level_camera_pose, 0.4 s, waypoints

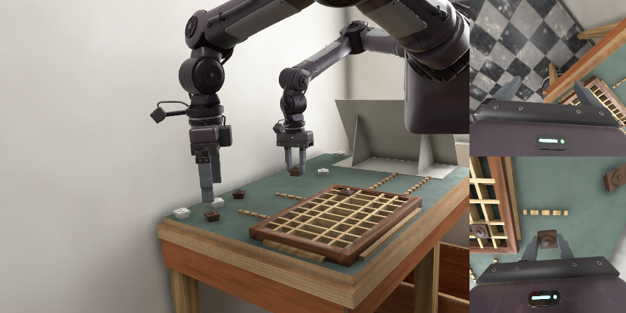R 173 346 1303, -1 100 0, -81 0 59, 37. L -61 225 763, 0 100 0, 8 0 100, 110. Base. Camera 462, -2 22 98, 100 8 0
R543586576499600500419500559037 L485556441500600500508500600110 B500500500

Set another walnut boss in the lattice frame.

R562584544500600500423500563000
